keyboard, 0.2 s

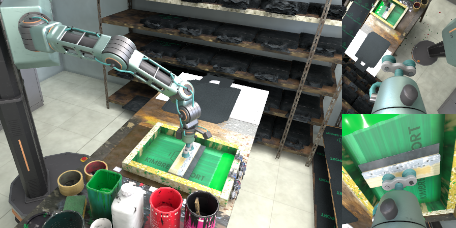R 101 728 870, 5 100 0, -42 2 -91, 40. L -235 162 1450, 20 87 -45, -97 23 2, 40. Camera 787, 2 53 84, 100 -4 0

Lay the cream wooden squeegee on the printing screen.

R> a11 r33 w3 k2 l6
